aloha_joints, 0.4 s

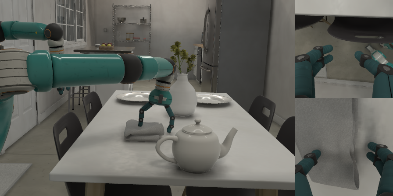R joints 114 42 -80 41 -77 89 -110, 669 -179 784, -12 11 -99, 68 -72 -16, 97, tips 0 -58 145, 12 57 147, -12 56 147. L joints 128 76 -80 120 -80 86 -64, 472 170 905, 14 0 -99, -73 -68 -11, 45, tips 0 31 146, 12 -31 147, -12 -31 147. Torso joints 340. Camera -246 -1051 1140, 69 70 -19, 71 -70 2
[2.233, 1.325, -1.398, 2.103, -1.403, 1.500, -1.124, 0.36, 0.000, 0.031, 0.146, 0.012, -0.031, 0.147, -0.012, -0.031, 0.147, 1.994, 0.733, -1.398, 0.723, -1.338, 1.558, -1.912, 0.77, 0.000, -0.058, 0.145, 0.012, 0.057, 0.147, -0.012, 0.056, 0.147, 0.340]

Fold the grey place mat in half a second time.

[2.233, 1.325, -1.397, 2.103, -1.403, 1.500, -1.124, 0.36, 0.000, 0.031, 0.145, 0.012, -0.031, 0.147, -0.012, -0.030, 0.147, 2.027, 0.770, -1.450, 0.817, -1.442, 1.495, -1.852, 0.77, 0.000, -0.057, 0.145, 0.012, 0.057, 0.146, -0.012, 0.057, 0.146, 0.340]
